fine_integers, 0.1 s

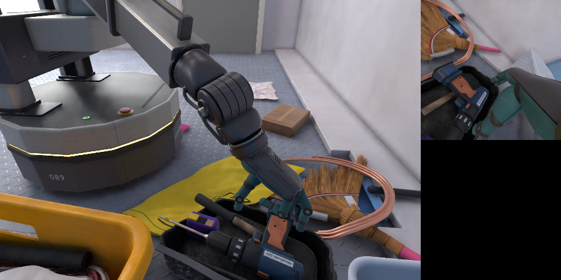R 602 -498 208, -12 -12 -99, 98 -17 -10, 93, tips 15 -10 122, 24 103 119, 6 105 123, -9 31 78, -18 32 71. Camera 535 -839 559, -11 86 -50, 99 12 -1
60170,-49823,20770,23848,20118,-2622,9310,1497,-991,12198,2389,10322,11914,612,10505,12292,-870,3135,7836,-1849,3217,7059

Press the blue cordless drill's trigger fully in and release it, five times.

60449,-49698,20371,23829,20115,-2604,9310,1481,-971,12204,2394,10327,11912,543,10506,12291,-897,3164,7849,-1814,3225,7073
